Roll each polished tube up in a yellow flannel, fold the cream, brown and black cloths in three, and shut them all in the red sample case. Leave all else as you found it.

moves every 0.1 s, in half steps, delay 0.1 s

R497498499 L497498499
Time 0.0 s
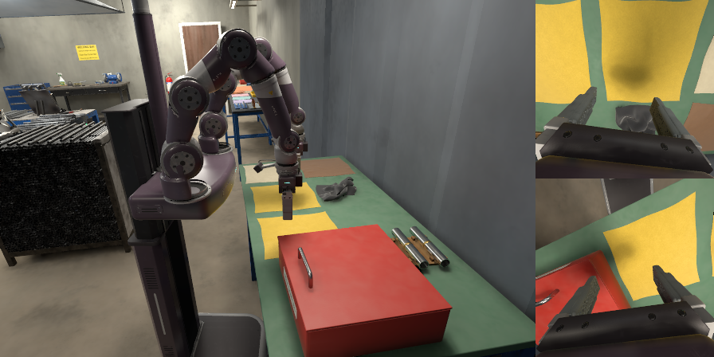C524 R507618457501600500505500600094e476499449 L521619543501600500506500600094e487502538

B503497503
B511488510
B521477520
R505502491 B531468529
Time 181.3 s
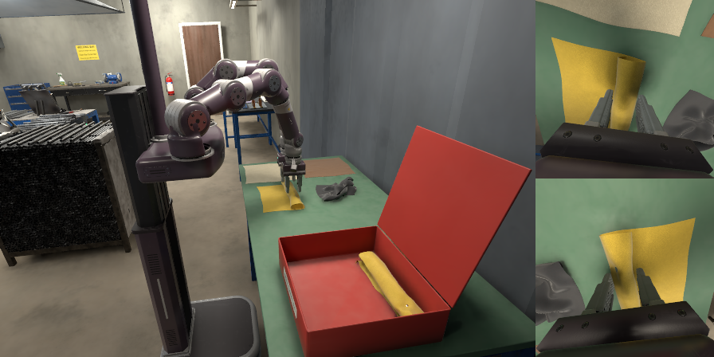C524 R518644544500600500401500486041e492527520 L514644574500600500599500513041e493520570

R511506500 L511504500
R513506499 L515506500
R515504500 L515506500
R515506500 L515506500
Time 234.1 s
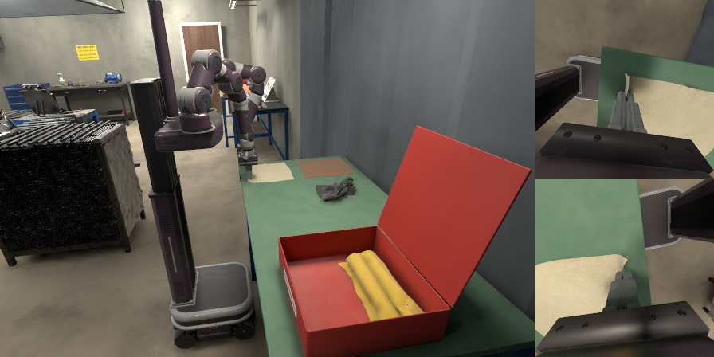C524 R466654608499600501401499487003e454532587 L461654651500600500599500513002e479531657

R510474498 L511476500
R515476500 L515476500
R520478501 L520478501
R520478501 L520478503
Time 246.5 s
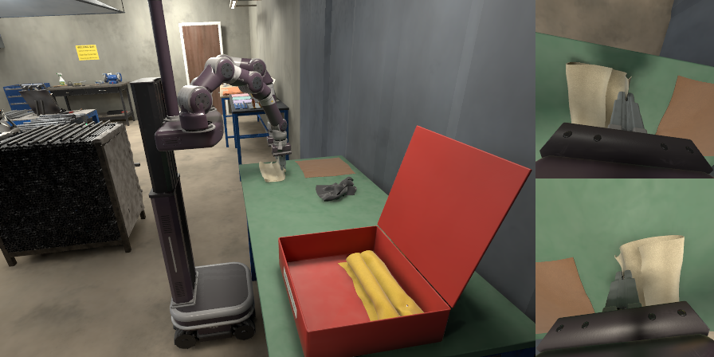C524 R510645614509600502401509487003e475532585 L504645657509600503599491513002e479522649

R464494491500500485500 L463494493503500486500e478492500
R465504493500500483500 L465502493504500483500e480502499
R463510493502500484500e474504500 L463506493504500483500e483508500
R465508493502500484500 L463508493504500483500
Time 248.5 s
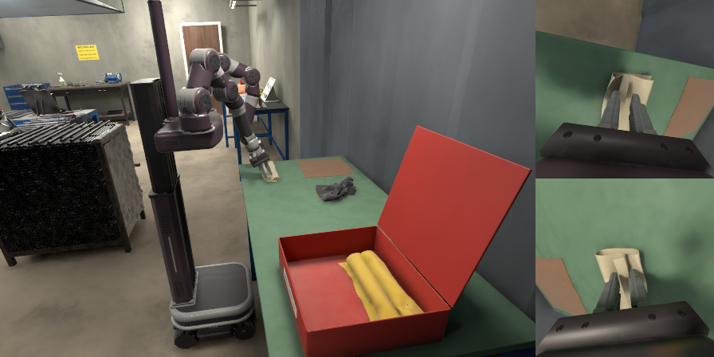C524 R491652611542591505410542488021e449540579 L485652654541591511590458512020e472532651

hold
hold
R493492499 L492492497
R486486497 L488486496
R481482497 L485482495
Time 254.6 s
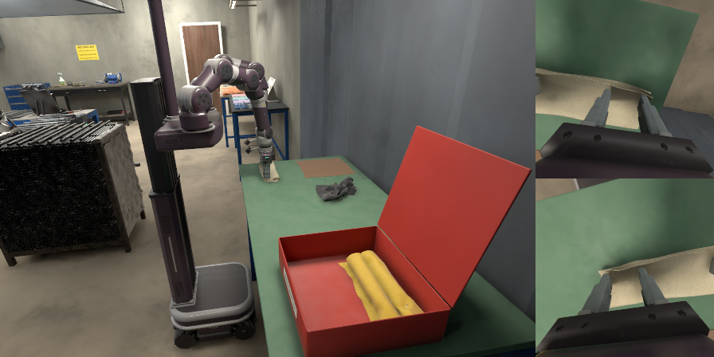C524 R488653610500600500487500599049e471531591 L483652653500600500487500599048e477526651

R487506499 L486504497
R488506498 L488506496
R490508497 L490508497
R494510496 L494510496
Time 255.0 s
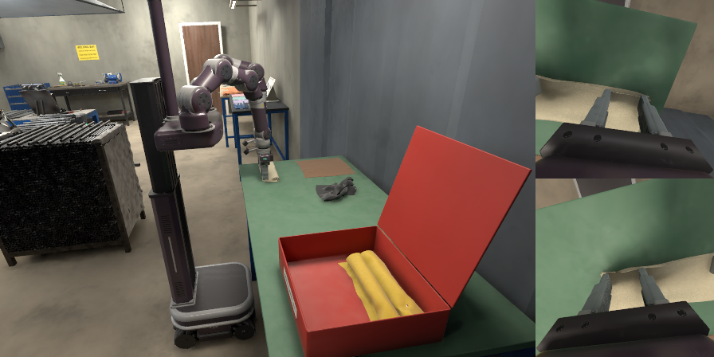C524 R486654610500600500487500599049e470531592 L480654653500600500487500599048e477527651

L497506497
hold
R497500497500500500497 L499498498500500500497
R497500497500500500490 L499498498500500500490
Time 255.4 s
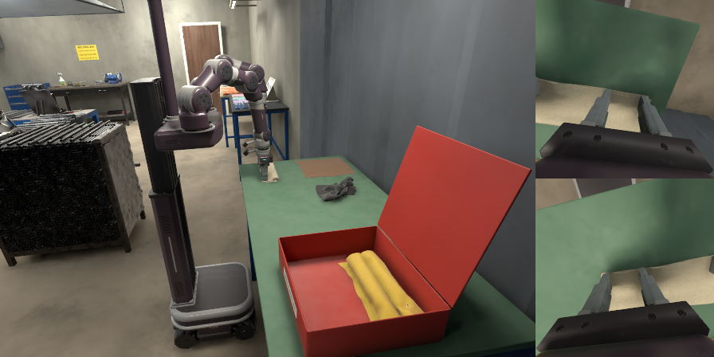C524 R486655610500600500487500599048e470532592 L480655653500600500487500599048e477528651

L499498498500500500504
R499500498500500500509 L497498499500500500509
hold
hold
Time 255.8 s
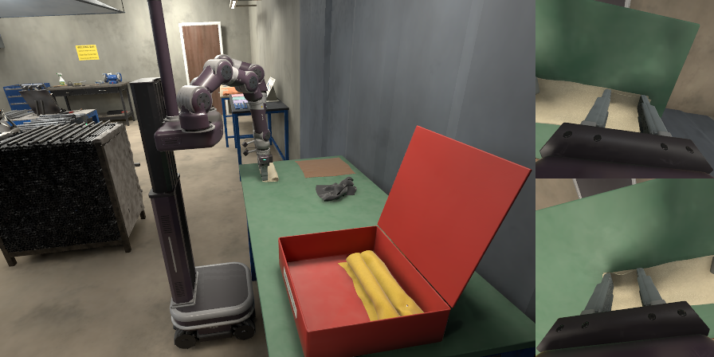C524 R486655610500600500487500599048e470533592 L480655653500600500487500599047e477528651

hold
R499478496 L499478498
R501458493 L501460502
R510460487 L506462510
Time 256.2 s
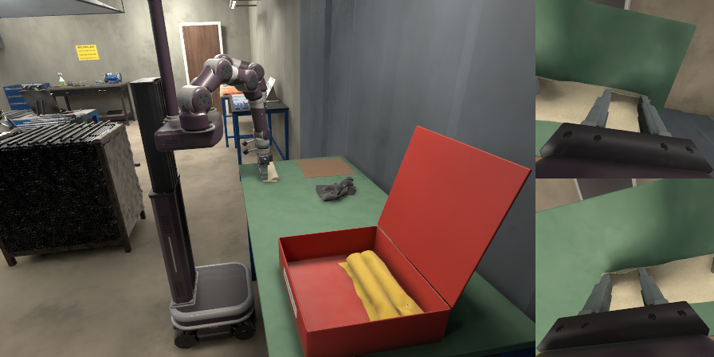C524 R486653610500600500487500599048e470531592 L480652653500600500487500599047e477527651

R516476481 L512476519
R522484478 L517482521
R526486479 L522486522
R529496480 L524496523
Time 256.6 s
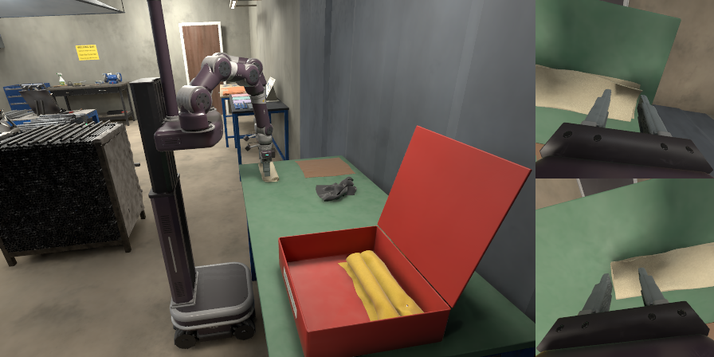C524 R490648606500600500487500599048e472526589 L483647657500600500487500599047e475521653

R531504481 L525504520
R521504487 L518504512
R507500495
hold
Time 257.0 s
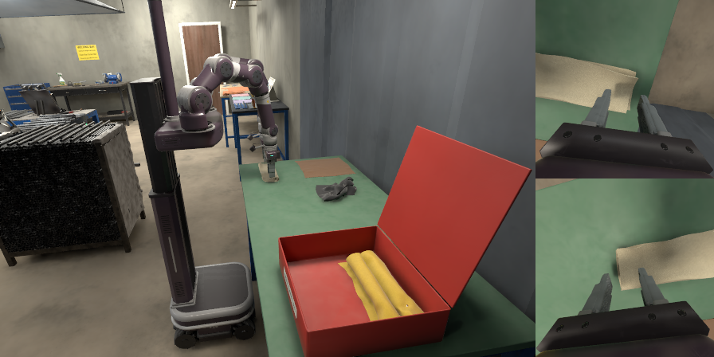C524 R495648603500600500487500599048e475526586 L487648661499600500487500599047e476522656

hold
hold
hold
R496518500503500501500 L498516494
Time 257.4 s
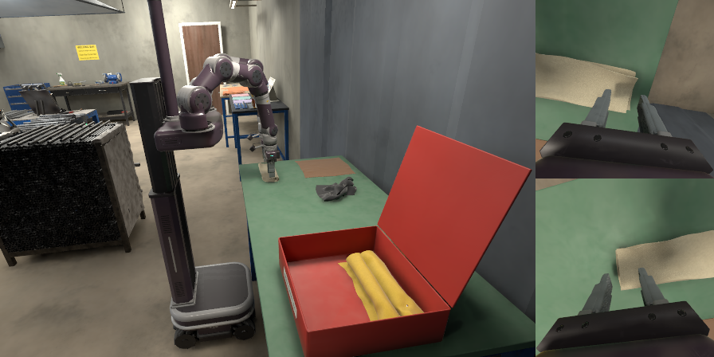C524 R495648603500600500487500599048e475526586 L487648661500600500487500599047e476522656

R492536501 L496532491497500499500
R493534499503500501500 L495532493
R496522500 L497520497497500499500
R497514499 L497514497
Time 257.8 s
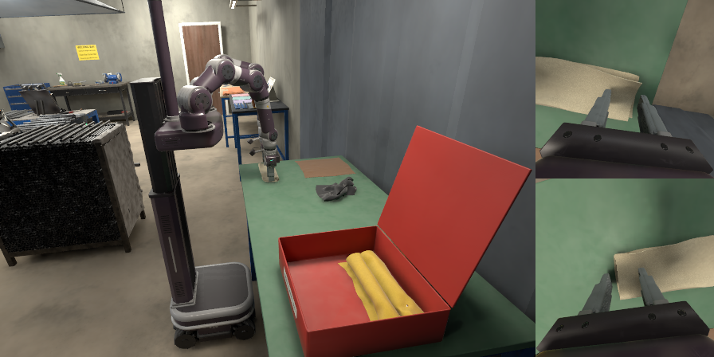C524 R494654603499600501487499599048e476531586 L487654660500600499487501599047e476527656

R497514497 L499512496
R499508503 L500506494
R498504505 L500502489
R498504505
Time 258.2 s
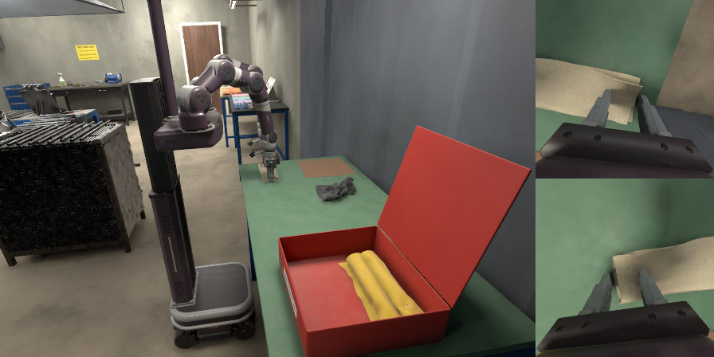C524 R494656604500600502487498599047e476533587 L487656659500600498487502599047e475530655

hold
hold
hold
R497504503500500500497 L499502492500500500497
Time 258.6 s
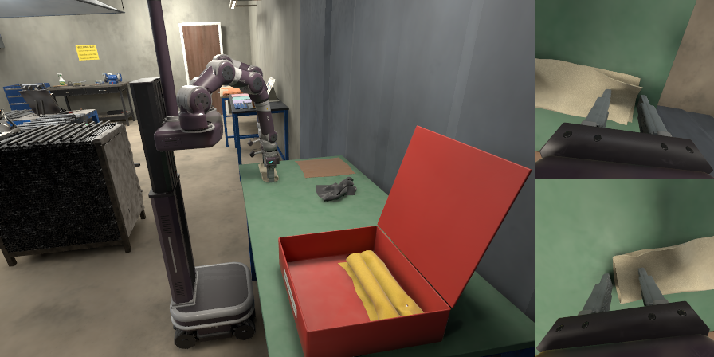C524 R494656605500600502487498599047e476534587 L487656659500600498487502599047e475530655

R497504508 L499502487
R496504510 L499502486502500499497
R496504510498500501497 L497502486
R496504506 L496502491500500500497
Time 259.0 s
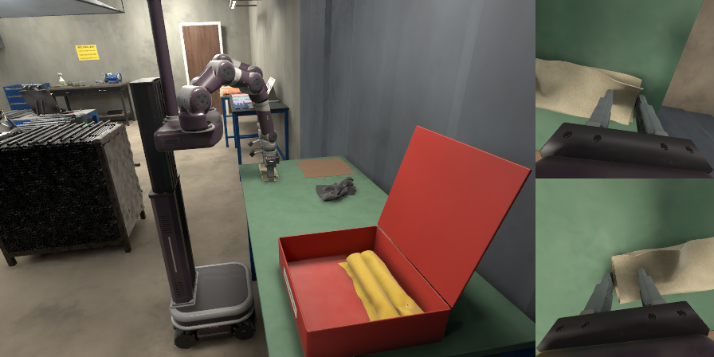C524 R494656607500600502487498599041e475534588 L488656657501600498487502599041e475530653

R496504501498500501497
L497502497501500502497
R497504497500500500497
L497502499500500500497
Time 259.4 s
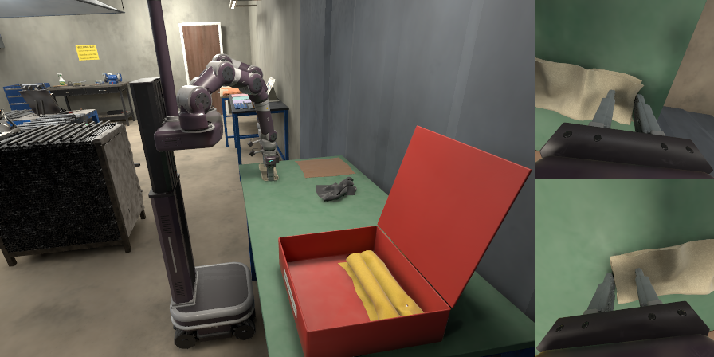C524 R493656608500600502487498599035e475534588 L488656656500600498487502599035e475530652

R498504494498500501497 L497502499500500500500
L496502500500500500497
R496504495498500501497
L497502499501500502497
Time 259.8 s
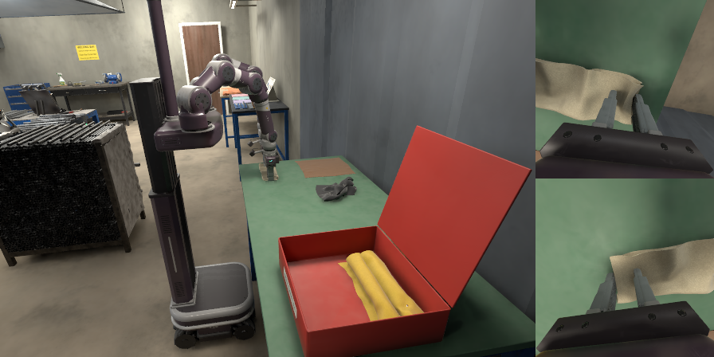C524 R494656608500600502487498599031e475534588 L488656656500600498487502599030e475530652

R496504495498500501497
L497502499502500499497
R496506495498500501497
L496502500500500500497
